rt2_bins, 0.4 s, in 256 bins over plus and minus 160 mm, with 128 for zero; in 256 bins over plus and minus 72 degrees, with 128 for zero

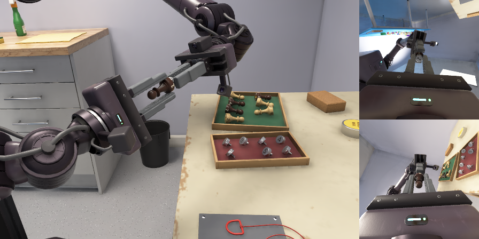R 446 284 192, -4 98 18, 31 18 -93, 26. L 441 316 196, 12 -98 -14, 98 9 20, 19. Camera 803 -10 350, -67 61 -43, 69 72 -5

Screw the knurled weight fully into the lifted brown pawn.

0 128 128 128 122 217 139 255 127 128 128 151 42 104 225
